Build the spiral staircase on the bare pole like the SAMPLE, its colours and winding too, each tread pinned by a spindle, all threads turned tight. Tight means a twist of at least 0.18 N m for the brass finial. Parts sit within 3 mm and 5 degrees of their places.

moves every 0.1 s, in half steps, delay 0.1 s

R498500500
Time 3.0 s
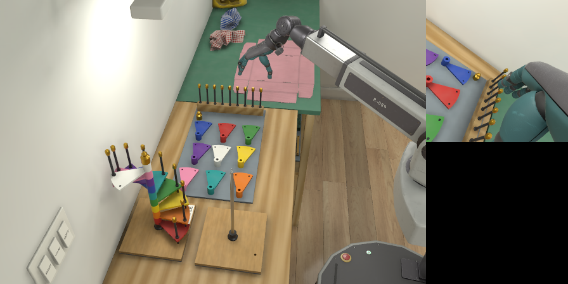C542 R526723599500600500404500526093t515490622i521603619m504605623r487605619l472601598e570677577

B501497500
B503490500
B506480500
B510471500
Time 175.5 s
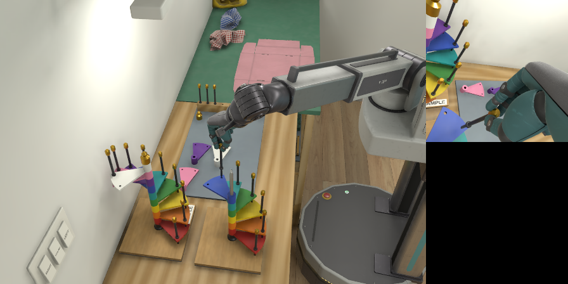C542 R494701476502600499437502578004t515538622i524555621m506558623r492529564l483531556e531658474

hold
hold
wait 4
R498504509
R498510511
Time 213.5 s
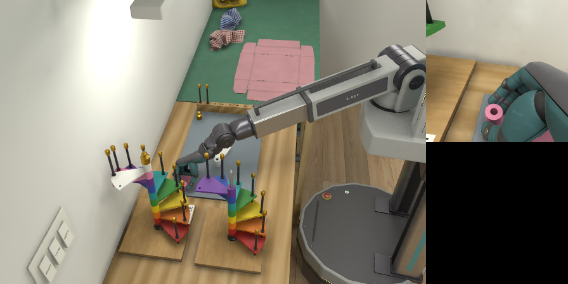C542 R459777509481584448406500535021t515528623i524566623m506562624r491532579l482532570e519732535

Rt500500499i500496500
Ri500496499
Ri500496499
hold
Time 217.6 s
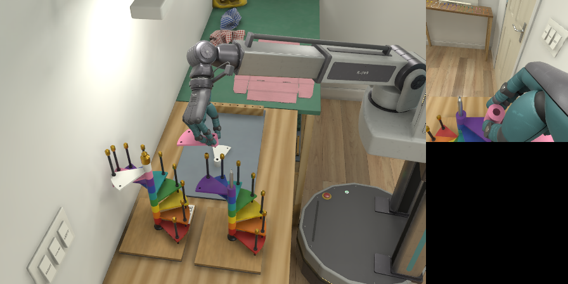C542 R490692472540589476447501415015t515530622i523559622m507561623r492528564l483531556e504656518

R536504443501464504500t500510497i500499500m499491497
R535506445501466504500
R530506458500472502500m499491496
R519506473500480500500
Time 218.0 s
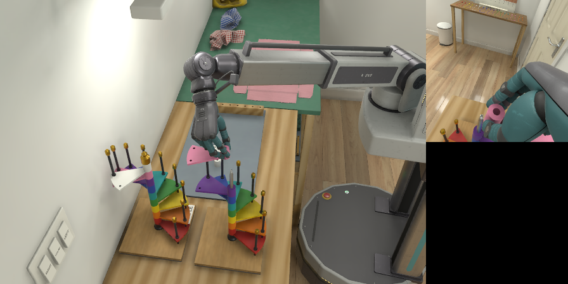C542 R498692459542590489473501404016t515530622i524560622m507562623r492528564l483531556e503655504

R509502488t500511497
R502500500500498500500
hold
hold
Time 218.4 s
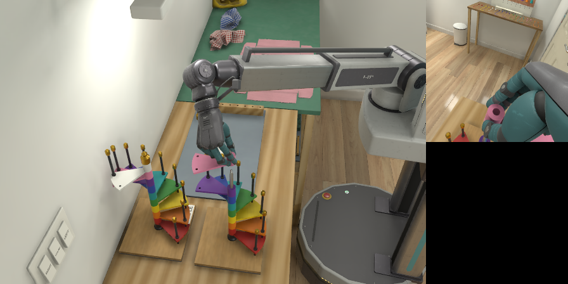C542 R501693455542590493482501402016t515530622i524560622m506561623r492528564l483531556e503656499

hold
hold
hold
R499498504
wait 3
R498508502498498502500
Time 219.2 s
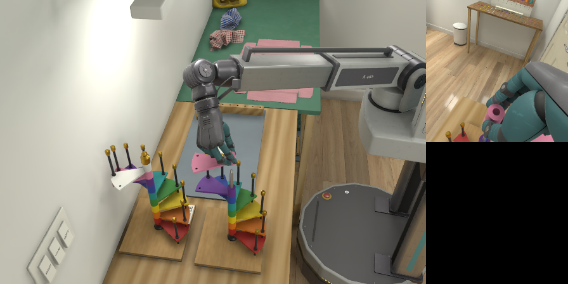C542 R501693456542590493482501402016t515530622i524560622m506561623r492528564l483531556e503656499

R500522500499494506500
R502532498500494508500
R500534498
R498536502
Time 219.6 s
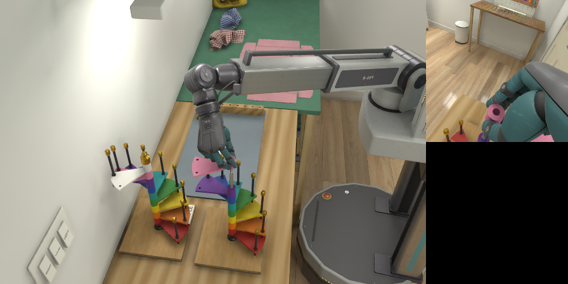C542 R501697455539592494485500401016t515530622i524560622m506561623r492528564l483531556e504659498

R498536502500500502500
R498542502
R498554502500500500500
R498558502
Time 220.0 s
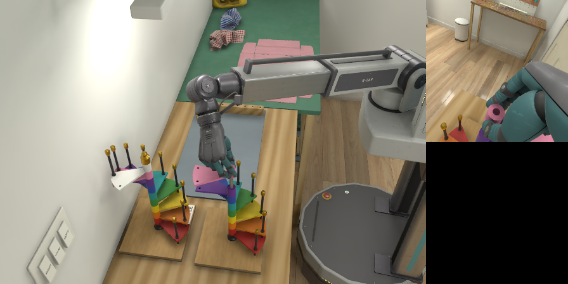C542 R501705455538592494485500401016t515530622i524560622m506561623r492528564l483531556e504666498

R498550502
R498534502500500500500t499512496m499491496
hold
hold
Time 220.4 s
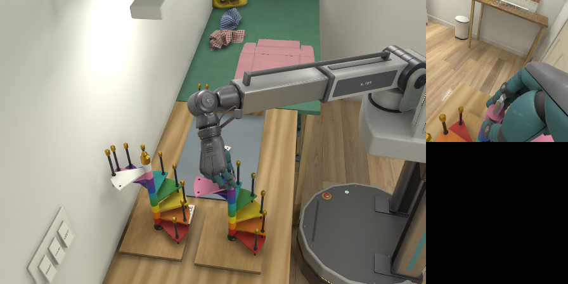C542 R501717455539592494485500401016t516530622i524559622m506561623r492528564l483531556e504676498

Rt499514495i499497499m500490496
Rt499516494m500489495
hold
Rt499509498i500498500m500494498r500500499
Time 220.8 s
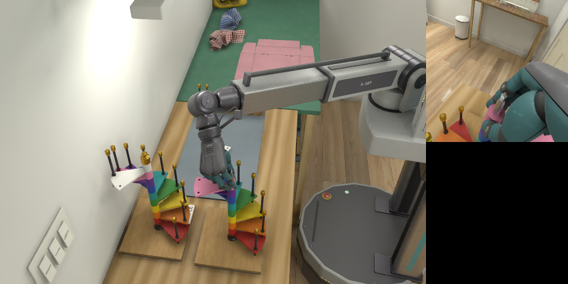C542 R501717455538592494485500401015t516530622i523559622m506561623r492528564l483531556e504676498

Rt500501500i501500500m500499500r500500499
R498498502t500499500i500501500m500501500r499500500l500500499
Rr499500500l500500499
Rt500499499i500501500m499501499r500500499l500500501
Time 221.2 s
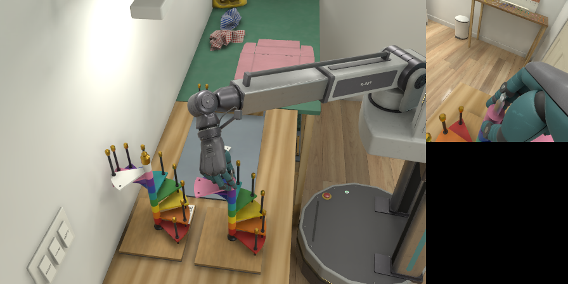C542 R501717455538592494485500401017t516529622i524559622m506562623r492528564l483531556e504676498

Rt500499500i500502500m499501500r501500500l500500501
Rt500496500i500505500m500505500
Rt499493500i500510500m500509500r500501505l500499505
Ri500510500m501509500r499501505l500500509
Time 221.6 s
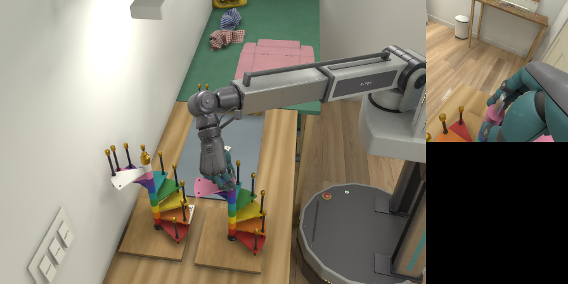C542 R501717455538592494485500401024t516525622i524563622m506566623r492528565l483531556e504676498

Rt500498500i500507500l500501510
Rr499502508l500501505
R493494504t500501500i500502500r500502507
R477482507r500501504l500501502
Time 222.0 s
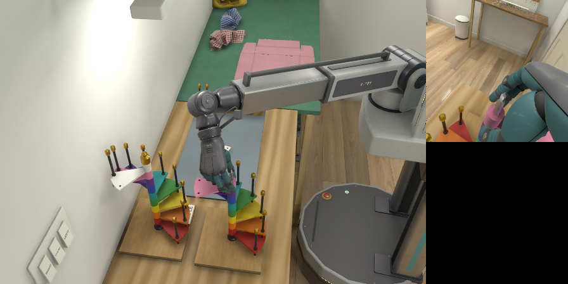C542 R501717455538592494485500401036t515522622i524572623m507573623r492530572l482531565e504676498

R464466512501508504500r500501502l500501505
R464454521502520510500r500500501
R477448532503530514500
R491448543503534514500
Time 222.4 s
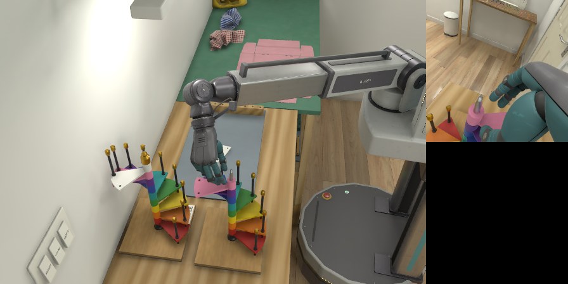C542 R494709458534594492475500403036t515522622i524573623m507573623r491531578l482532569e502670501

R502454553505536513500l500500501
R507460560507536511500
R509466566506536509500l500500501
R510474570506536509500
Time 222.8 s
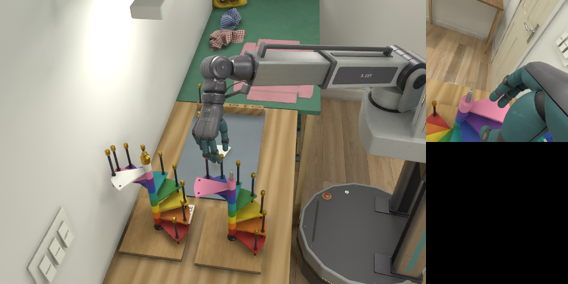C542 R494700469522597488450501413036t515522622i524573623m507573623r492531578l482532570e514660511

R511480573506536507500
R510486578505536505500
R506492583505538505500
R503500584505538503500
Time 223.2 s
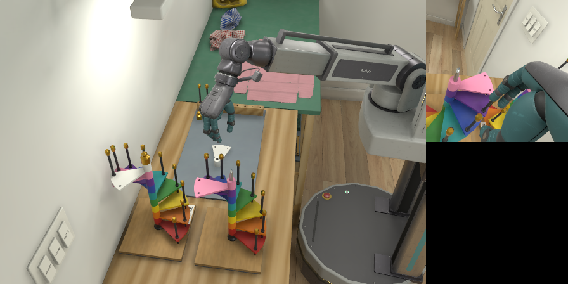C542 R496696483515598487431501428036t515522622i524573623m507573623r492531578l482532570e527656522

R499506586505536503500
R496510589505536503500
R495514594504538501500
R491518594504538499500
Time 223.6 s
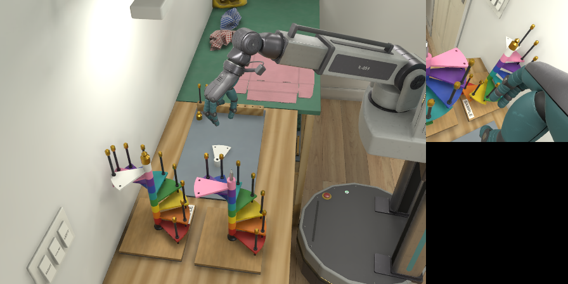C542 R496697504508599486411500454036t515522622i524573623m507573623r492531578l482532570e536657534

R487522595504538499500
R483526596504538501500
R481528599504538501500
R480530601504538499500
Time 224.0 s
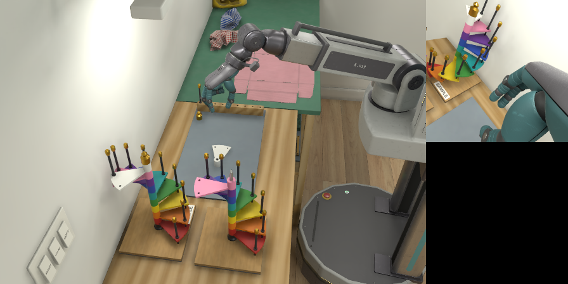C542 R493702524503599487402501481036t515522622i524573623m507573623r492531578l482532570e540661545

R480532603504536499500
R478534603504536499500
R478536603502538500500
R476536602502538500500
